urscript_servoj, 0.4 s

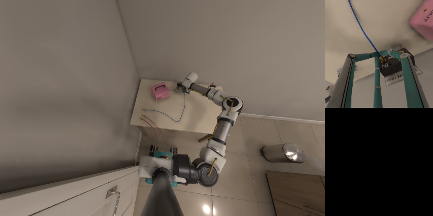R joints 103 29 -118 85 90 -61 25, 735 -162 121, 24 0 -97, 83 52 20, 5, tips 0 -9 199, 11 2 199, -4 -5 196. Torso joints 371. Camera 59 -1 1075, 43 5 -90, 11 -99 0
servoj([1.7943, 0.4983, -2.0636, 1.4784, 1.5671, -1.0583, 0.4408])
rq_move(248)
set_thumb([0.000, -0.009, 0.199])
set_index([0.011, 0.002, 0.199])
set_middle([-0.004, -0.005, 0.196])
set_torso([0.371])

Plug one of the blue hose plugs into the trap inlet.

servoj([1.7854, 0.4797, -2.0605, 1.4336, 1.5631, -1.0391, 0.4236])
rq_move(211)
set_thumb([0.000, 0.017, 0.188])
set_index([-0.020, -0.012, 0.184])
set_middle([0.021, -0.013, 0.184])
